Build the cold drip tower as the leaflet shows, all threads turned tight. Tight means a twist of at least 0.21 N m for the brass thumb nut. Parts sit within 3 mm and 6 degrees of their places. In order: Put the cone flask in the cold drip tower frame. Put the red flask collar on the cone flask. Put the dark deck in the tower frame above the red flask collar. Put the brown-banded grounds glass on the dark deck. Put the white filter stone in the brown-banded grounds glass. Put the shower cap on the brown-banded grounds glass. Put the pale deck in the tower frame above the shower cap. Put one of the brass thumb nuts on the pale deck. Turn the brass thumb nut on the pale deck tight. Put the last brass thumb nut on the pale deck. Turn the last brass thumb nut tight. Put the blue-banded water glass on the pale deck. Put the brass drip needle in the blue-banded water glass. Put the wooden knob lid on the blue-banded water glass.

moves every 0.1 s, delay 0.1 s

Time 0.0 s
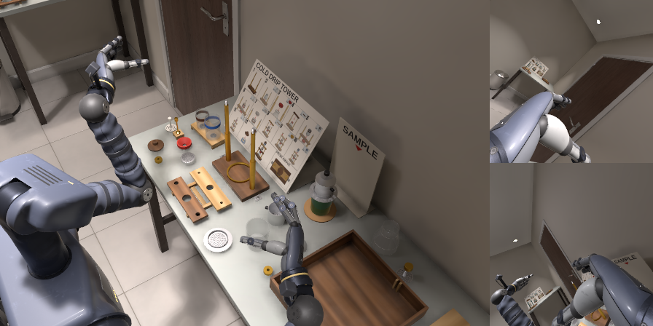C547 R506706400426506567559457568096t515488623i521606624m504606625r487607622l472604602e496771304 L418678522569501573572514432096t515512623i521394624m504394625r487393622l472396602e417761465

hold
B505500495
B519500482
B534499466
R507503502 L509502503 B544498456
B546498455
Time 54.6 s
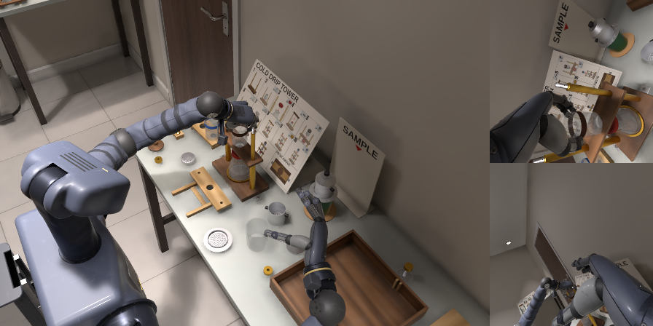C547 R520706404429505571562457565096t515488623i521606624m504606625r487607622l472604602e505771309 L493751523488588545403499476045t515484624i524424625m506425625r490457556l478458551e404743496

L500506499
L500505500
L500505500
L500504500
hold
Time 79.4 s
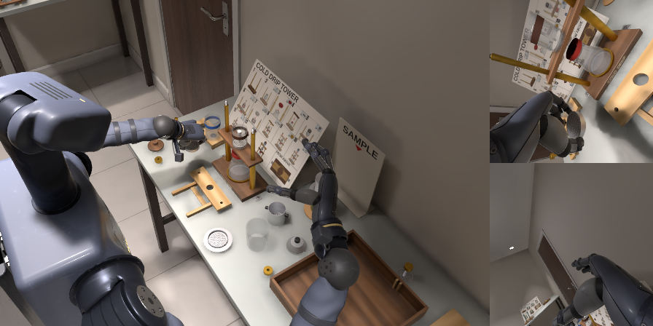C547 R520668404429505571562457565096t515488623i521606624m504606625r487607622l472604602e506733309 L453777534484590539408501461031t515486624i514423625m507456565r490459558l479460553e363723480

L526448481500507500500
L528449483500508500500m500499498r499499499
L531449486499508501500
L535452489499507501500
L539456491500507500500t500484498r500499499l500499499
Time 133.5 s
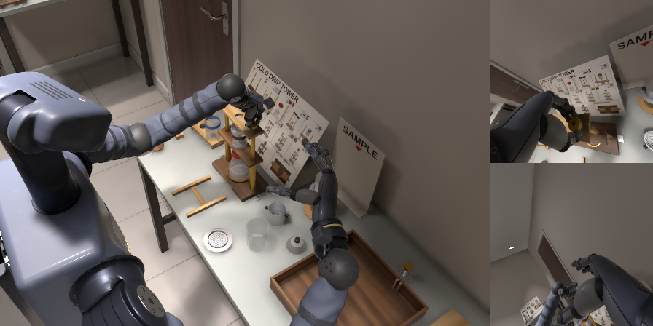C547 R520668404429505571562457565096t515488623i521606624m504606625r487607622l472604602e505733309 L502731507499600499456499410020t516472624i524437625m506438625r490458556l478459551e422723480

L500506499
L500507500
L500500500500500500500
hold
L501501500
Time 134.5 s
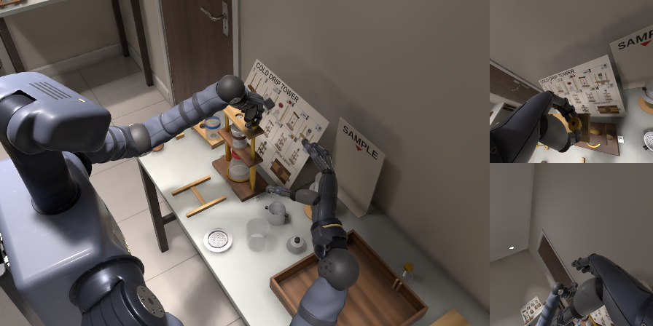C547 R520668404429505571562457565096t515488623i521606624m504606625r487607622l472604602e505733309 L503731507499600500456499410020t515472624i524437625m506438625r490458556l478459551e422723480

hold
L500501501
L499502501
L498502500
L498502499
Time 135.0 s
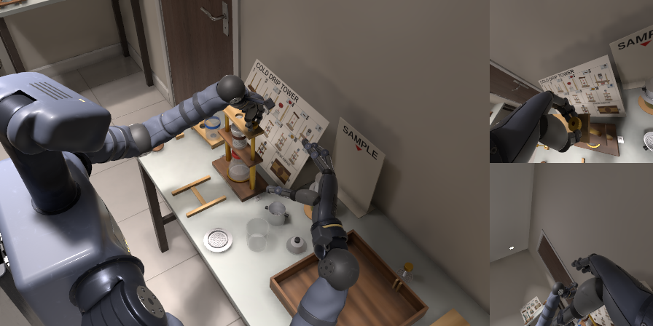C547 R520668404429505571562457565096t515488623i521606624m504606625r487607622l472604602e505733309 L503731507500600500456500410020t515472624i524436625m506438625r490458556l478459551e422723480

L499502498
L500502498
L502502498
L502500500
L502499501
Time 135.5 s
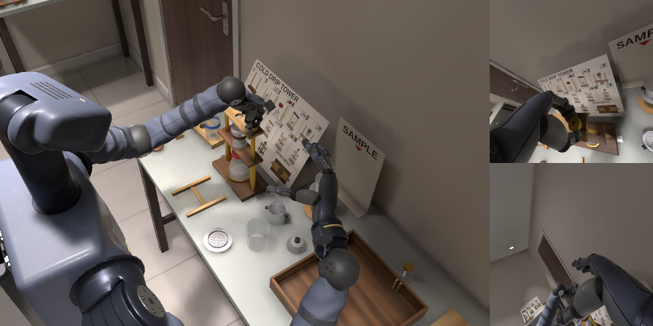C547 R520668404429505571562457565096t515488623i521606624m504606625r487607622l472604602e505733309 L503732507499600500456499410020t516472624i524436625m506438625r490458556l478459551e422723479

L501499502
L501499502
hold
hold
L500500501t500486496m500505498r500499500
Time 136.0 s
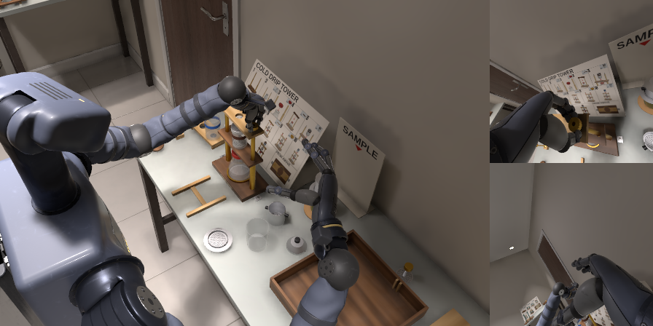C547 R520668404429505571562457565096t515488623i521606624m504606625r487607622l472604602e505733309 L503732507499600500456499410020t515473624i524437625m506439625r490458556l478459551e423723480

L499501501
L499503500
L499504500
L500504500
hold
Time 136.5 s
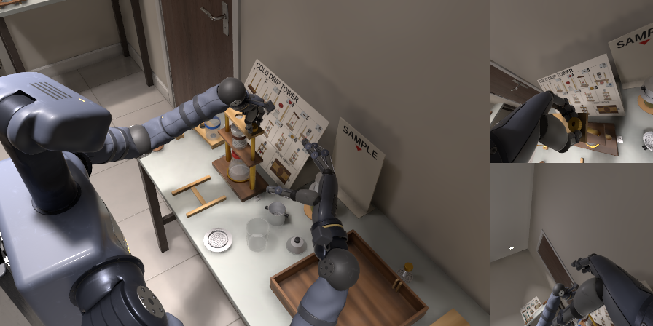C547 R520668404429505571562457565096t515488623i521606624m504606625r487607622l472604602e505733309 L503733507500600500456500410020t515473624i524437625m506439625r490457556l478459551e422724479

hold
L500502501
hold
L500500501
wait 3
Lt501491498i499503499m500503499
Lt500499500i500501500m500501500
L500501500t500501500i500499500m500499500
Lt500502500i500497500m500497500
L500501500t500503500i500496500m500496500
Lt500504500i500494500m500492500r500501501l500501501
Lr500500503l501502503
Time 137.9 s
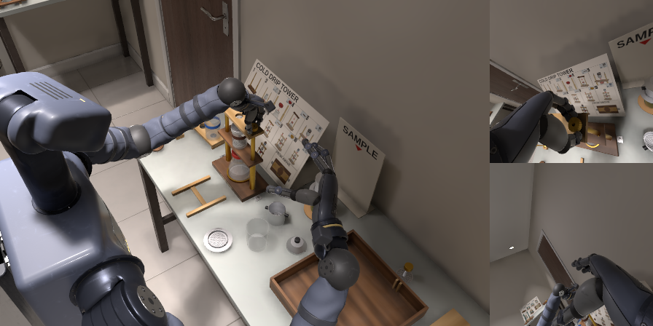C547 R520668404429505571562457565096t515488623i521606624m504606625r487607622l472604602e505733309 L503733507499600500456499410027t515477624i524434625m506435625r490457556l478459551e422724479

Lt500501500i500496500m500495500r500502506l500502505
Lt500499500r500501504
Lr500503504
Lr500502503l501500502
Lr500501503
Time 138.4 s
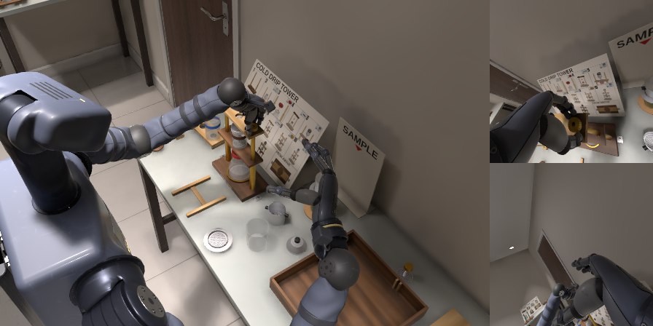C547 R520668404429505571562457565096t515488623i521606624m504606625r487607622l472604602e505733309 L503733507499600500456499410034t515478624i524429625m506429625r490460562l478461556e422724479

hold
L499500502r500500502l500500502
L498502509r500499502
L499503515l500500502
L501502517
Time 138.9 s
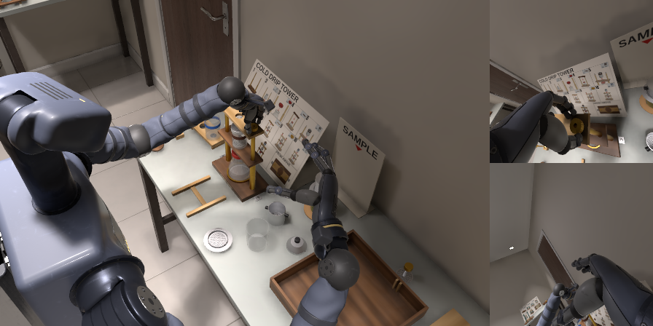C547 R520668404429505571562457565096t515488623i521606624m504606625r487607622l472604602e505733309 L502734510499600499456499410038t515482625i524429625m506429625r490460566l479461559e421723480

L505501517
L512501515t501491499
L517500509t504489499
L519500500t508489500
L517500491t510492500
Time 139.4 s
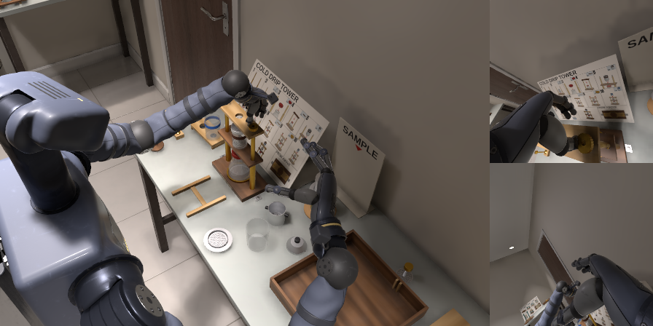C547 R520668405429506571562457566096t515488623i521606624m504606625r487607622l472604602e505733309 L507734517499600499456499410031t510475623i524429625m506429625r490459567l479461560e425720480

L512500483t509498501
L504500480t507503501
L495500482t503506501
L489500488500500499500t498505500
L485500494t496504500
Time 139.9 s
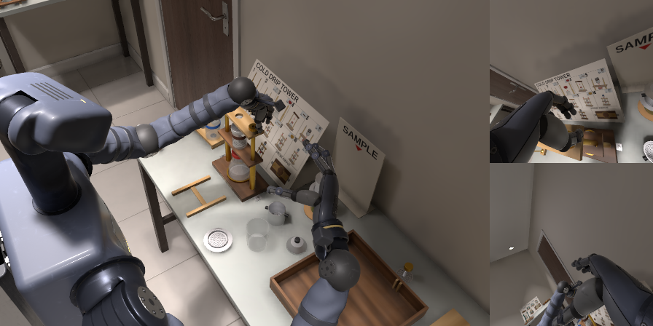C547 R520668404429505571562457565096t515488623i521606624m504606625r487607622l472604602e505733309 L508734508500600500456500410031t519475624i524429625m506429625r490459567l479461560e426723478

L485500501t496503500
L487500508t495502500
L491500514
L497500518t494498500
L503500519t495494499
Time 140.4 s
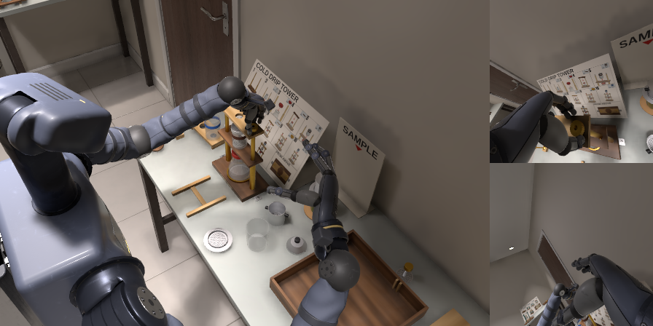C547 R520667403429505571562457565096t515488623i521606624m504606625r487607622l472604602e505733309 L503734511500600499456499410043t515486625i524429625m506429625r490459567l479461560e421723480

L511500516t497490499
L516500510t502488499
L519500500t506488499
L517500491t509491500
L512500483t510497501
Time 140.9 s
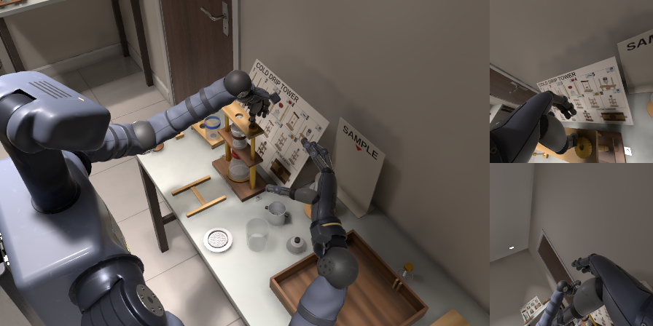C547 R520668405429506571562457566096t515488623i521606624m504606625r487607622l472604602e506733309 L509734516500600499456499410026t509470622i524429625m506429625r490459567l479461560e427721480

L504500481t509503501
L496501482t506507502
L489500487t503507501
L485500494t499506501e487504504
L485500501t497504500
